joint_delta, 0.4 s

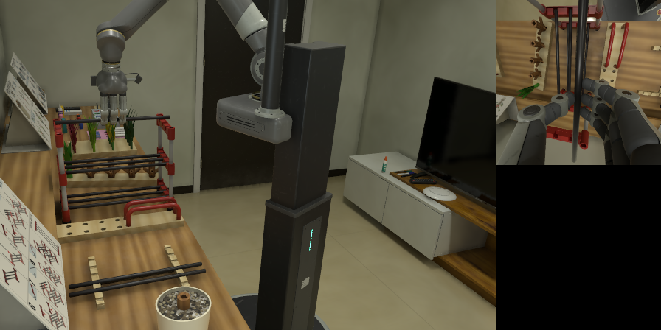R joints -14 34 35 108 -55 55 -96, 491 328 379, 16 -7 -99, -89 43 -17, 9, tips 0 -18 176, 30 14 178, 0 14 178, -30 14 178. Torso joints 948. Base. Camera -872 1225 846, 59 -72 -36, -75 -65 6

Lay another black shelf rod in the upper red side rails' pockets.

R569527499415500546370491t500509496i500495498m500497499r500494498 T499 B500500500
